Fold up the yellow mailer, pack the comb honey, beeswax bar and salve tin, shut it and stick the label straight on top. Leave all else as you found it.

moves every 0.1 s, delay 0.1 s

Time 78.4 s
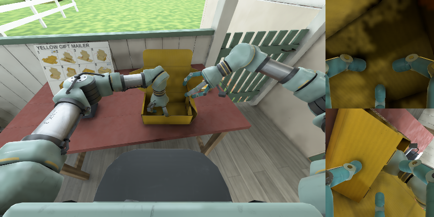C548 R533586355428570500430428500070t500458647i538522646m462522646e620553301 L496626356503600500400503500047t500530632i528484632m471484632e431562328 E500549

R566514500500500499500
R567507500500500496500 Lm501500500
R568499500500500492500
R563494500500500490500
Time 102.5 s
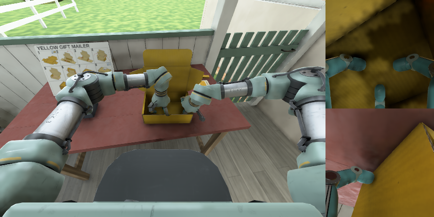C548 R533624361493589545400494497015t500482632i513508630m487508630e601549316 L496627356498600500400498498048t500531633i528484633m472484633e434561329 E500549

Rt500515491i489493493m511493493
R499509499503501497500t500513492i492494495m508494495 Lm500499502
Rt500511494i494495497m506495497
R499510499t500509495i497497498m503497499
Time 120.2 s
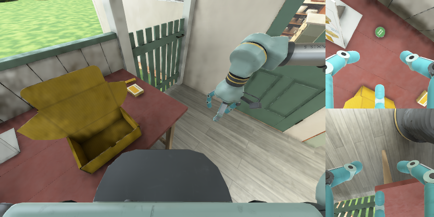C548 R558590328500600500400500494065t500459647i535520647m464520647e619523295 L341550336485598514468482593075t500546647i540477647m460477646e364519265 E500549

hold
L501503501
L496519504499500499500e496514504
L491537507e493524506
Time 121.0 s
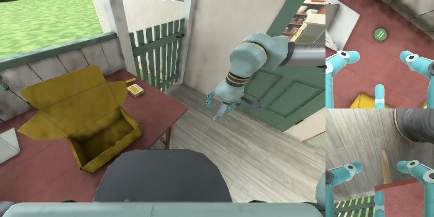C548 R558590328500600500400500494065t500459647i535520647m464520647e619523295 L337567340487598512467484593075t500546647i540477647m460477646e362527267 E500549

L485559512499501498500
L485560512499500498500
L485559512499500498500
L486559512499500498500
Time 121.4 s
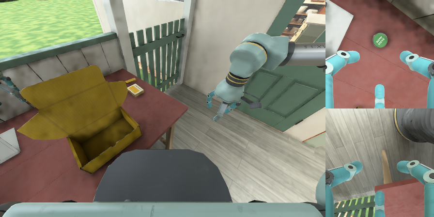C548 R558590328500600500400500494065t500459647i535520647m464520647e619523295 L332586344490599510467487594075t500546647i540477647m460477646e362535271 E500549

L486559512499501498500
L486557511499500498500
L490541508
L495523504
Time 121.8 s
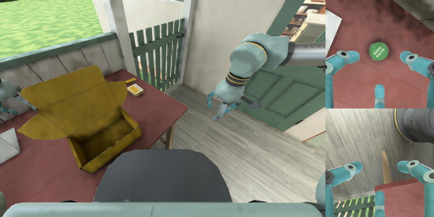C548 R558590328500600500400500494065t500459647i535520647m464520647e619523295 L327605347492599508467490594075t500546647i540477647m460477646e364542279 E500549

hold
hold
hold
hold
hold
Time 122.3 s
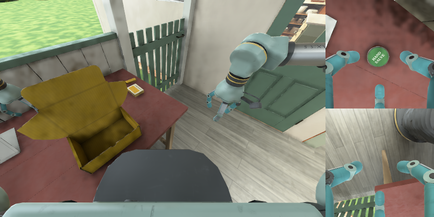C548 R558590328500600500400500494065t500459647i535520647m464520647e619523295 L326609348492599508467489594075t500546647i540477647m460477646e365545282 E500549

hold
L501498500
hold
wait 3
L501513500
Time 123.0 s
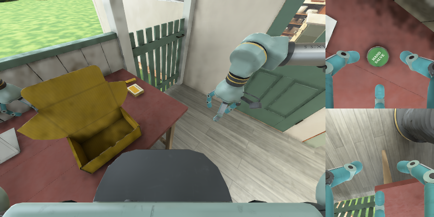C548 R558590328500600500400500494065t500459647i535520647m464520647e619523295 L326608348492599509467489594075t500546647i540477647m460477646e365545282 E500549

L501526501
L501533500
L501532500
L501527500
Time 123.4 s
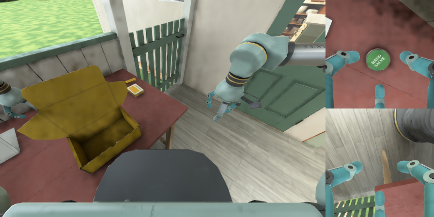C548 R558590328500600500400500494065t500459647i535520647m464520647e619523295 L326615348493599508467490594075t500546647i540477647m460477646e366548283 E500549

L501523500
L501516500
hold
hold
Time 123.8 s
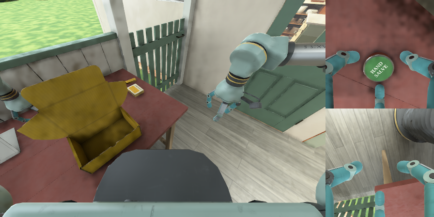C548 R558590328500600500400500494065t500459647i535520647m464520647e619523295 L326623348492599508467490594075t500546647i540477647m460477646e366552284 E500549

hold
hold
Lt500491500i493504500m507504501
Lt500488500i490506500m510506501
Lt500487500i490506500
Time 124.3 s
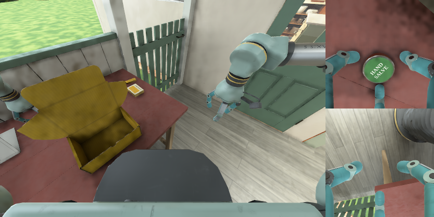C548 R558590328500600500400500494065t500459647i535520647m464520647e619523295 L326623348493599509467490594073t500544647i538478647m461477646e366553284 E500549

Lt500494500i490506500m511506500
Lt500494500i495503500m505503500
Lt500497499i499501499m502501499
Lt500492497i493504497m507504497
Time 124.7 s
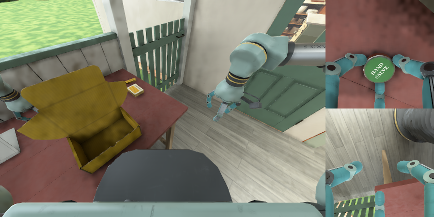C548 R558590328500600500400500494065t500459647i535520647m464520647e619523295 L326623348493599509467490594051t500532647i529484647m470483647e366553284 E500549

Lt500488496i486508495m514508495
Lt500486495i482510493m518510493
hold
Lm517510494
hold
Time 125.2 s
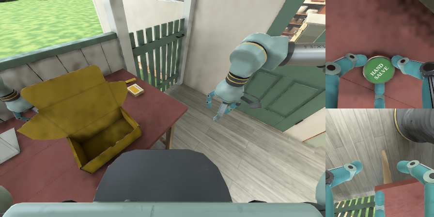C548 R558590328500600500400500494065t500459647i535520647m464520647e619523295 L326623348493599508467490594048t500530646i528484646m471483646e366553284 E500549

hold
L501489500
L502477499
L507458496500500501500
L512444492501500502500
